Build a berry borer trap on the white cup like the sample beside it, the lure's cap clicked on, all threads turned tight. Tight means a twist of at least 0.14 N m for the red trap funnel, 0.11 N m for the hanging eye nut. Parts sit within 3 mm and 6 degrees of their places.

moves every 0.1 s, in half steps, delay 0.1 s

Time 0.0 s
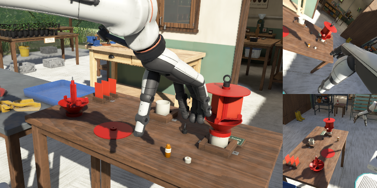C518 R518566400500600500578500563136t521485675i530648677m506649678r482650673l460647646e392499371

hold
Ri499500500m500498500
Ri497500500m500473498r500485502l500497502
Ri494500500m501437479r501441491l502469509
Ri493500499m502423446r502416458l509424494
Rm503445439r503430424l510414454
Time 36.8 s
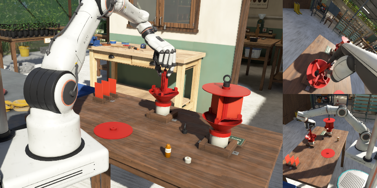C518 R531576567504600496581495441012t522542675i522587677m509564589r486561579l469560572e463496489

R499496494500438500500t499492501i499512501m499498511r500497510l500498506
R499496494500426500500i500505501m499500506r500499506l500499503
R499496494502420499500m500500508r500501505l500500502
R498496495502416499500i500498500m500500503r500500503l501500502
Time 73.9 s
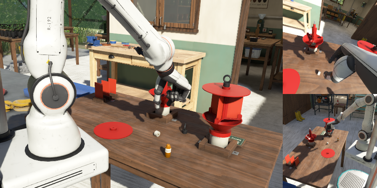C518 R527595505477593528578501563024t521535677i522598678m509562605r486557594l470556585e448469432

R517578479527500521500
R512594484522500514500
R508588488515502509500
R503566492510502507500
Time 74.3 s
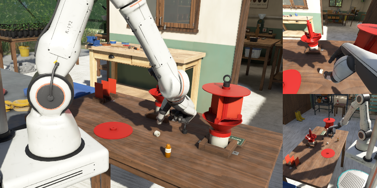C518 R530613502466583543578500562024t521535677i522598678m509562605r486557594l470556585e474476437

R500536496
R497516499500500500500
hold
hold
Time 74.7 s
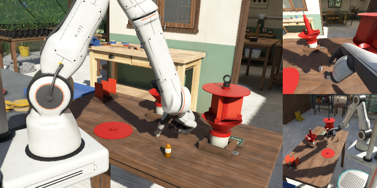C518 R530618502464582545578500562024t521535677i522598678m509562605r486557594l470556585e481479438

R499498498
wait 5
R498500501
hold
hold
R497498499
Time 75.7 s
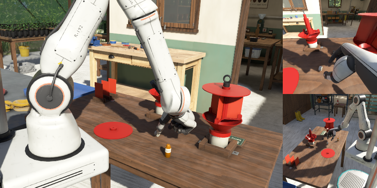C518 R530619502464582545578500562024t521535677i522598678m509562605r486557594l470556585e480479438

hold
R496500502
R490508513
R483518525500498500500
R479522527
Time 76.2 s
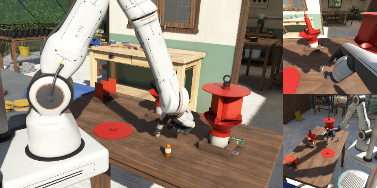C518 R529620504464582544578500563024t521535677i522598678m509562605r486557594l470556585e481479438

R482520523
R486520517502500499500
R488520512
R489520509
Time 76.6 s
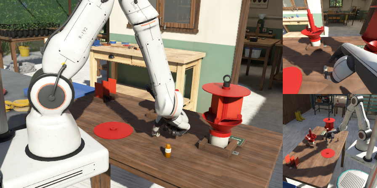C518 R525625509464582544577500563024t521535677i522598678m509562605r486557594l470556585e484481442

R491516509
R493510505
hold
hold
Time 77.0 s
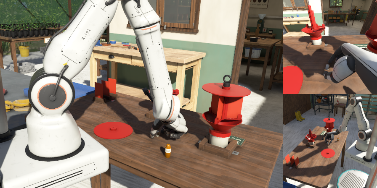C518 R524628510464582544578500563024t521535677i522598678m509562605r486557594l470556585e486483444

Rt501504499i500498500
Rt501510499i500493500
Rt500512500i500489500
Rt500510500i500489500
Rt500499500i500499500
Rt501505498i501494498m500500498r500501498l500500498
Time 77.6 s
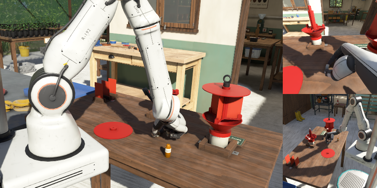C518 R524628510464582545578500563008t521546677i522589678m509562605r486557594l470556585e486483444

Rt501512496i502488496m500499495r500500496l500500496
Rt501517495i502483495r500500496l501500496
R499496498m500500495r500500496l501501496
R499478498i502486496m500500495r500500496l501501496
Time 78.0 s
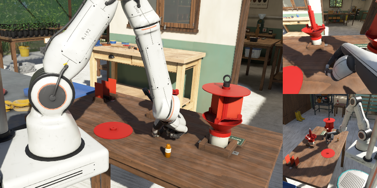C518 R524628510464582545578500563005t521547676i522586677m509562601r486557590l470556581e486483444

R498458501r500501496
R498446501m500500496r500501496l500501497
R498438501497498497500t502515496m500500496r500501496l500501497
R497420499491498495500
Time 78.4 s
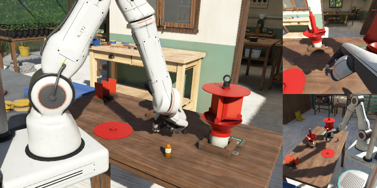C518 R524620511464582545578499563005t521547676i522585677m509562596r486557585l470557577e479479442

R496404502487500490500m500500496r500501497l500501497
R495402504480500485500
R493414505475498483500m500501497r499502498l500501498
R493438505473498479500
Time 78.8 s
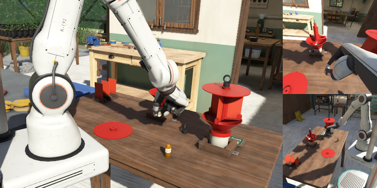C518 R524602511471589536578500563005t521548676i522586677m510562592r486558581l469559574e456470436

R494460507472500477500m500502498r499502498
R496476506476500480500
R498484505479500483500
R497492503484500488500
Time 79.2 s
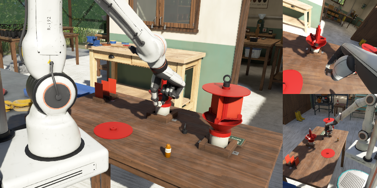C518 R523593511486597518578500563006t521548676i522586677m510564589r486560580l469559573e441469429

R498494505486498489500
R497498503487498490500
R497498503487500490500
R496500502487500490500
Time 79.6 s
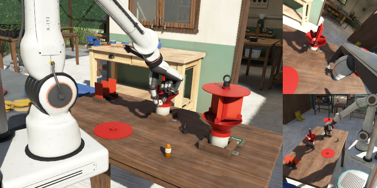C518 R523592511495600505577500564006t521548676i522586677m510564589r485560580l469559572e439469428

R496500502489500490500
R496502502489500490500
R498502501486500489500
R499504503483500486500
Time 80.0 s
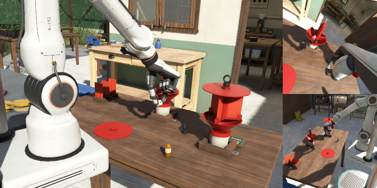C518 R522592512502600497577500564006t521548676i522586677m510564589r485560580l469559572e439469428

R497508503482500484500
R495514504479500483500
R496520506476500480500
R495530509469500474500
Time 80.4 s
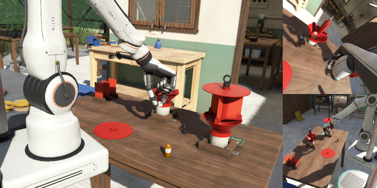C518 R522594512513598484577500564006t521548676i522586677m510564589r485560580l469559572e441469431

R493548510463500470500
R493562510461500467500
R493568510462500469500
R493570510466498472500
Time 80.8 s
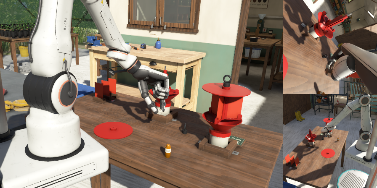C518 R522603512533585459578500563006t521548676i522586677m510564589r485560580l469559572e449471448

R493574505468498473500
R495570502472500477500
R496560500480500485500
R497546499487498490500
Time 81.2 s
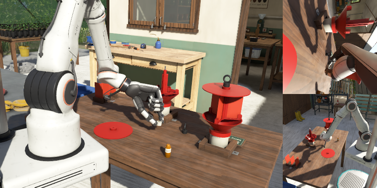C518 R522617513548565441578500563006t521548676i522586677m510564589r485560580l469559572e453483476

R499532498493498494500
R499522498
R500520496500500500500
R500520496500500500500
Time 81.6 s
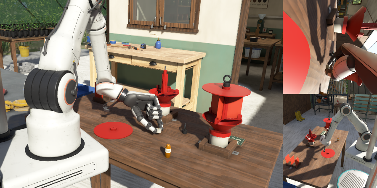C518 R522625513552558437577500564006t521548676i522586677m510564589r485560580l469559572e454491486

R499520498
R499514498
R499506498
hold
